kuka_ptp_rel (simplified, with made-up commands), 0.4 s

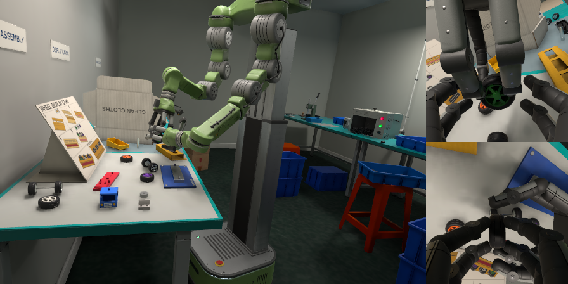R joints -33 -12 47 71 151 101 79, 487 78 932, 29 24 -93, -25 95 17, 14, tips 19 -14 145, 18 16 146, -18 15 145, -18 -15 145. L joints 20 -13 57 19 113 -107 -23, 491 87 916, 28 -94 -19, -86 -15 -49, 68, tips 19 42 146, 18 -42 146, -18 -42 147, -18 42 147. Torso joints 810. Base. Camera 828 1107 1159, -49 -84 -22, -87 49 9

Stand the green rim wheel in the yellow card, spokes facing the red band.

R: PTP_REL {A1 1.85, A2 -1.91, A3 1.84, A4 0.65, A5 0.20, A6 2.88, A7 -7.86}
R: GRIP(0.0)
L: PTP_REL {A1 3.22, A2 5.39, A3 -3.08, A4 -2.19, A5 -0.94, A6 -6.17, A7 -0.08}
L: GRIP(68.4)
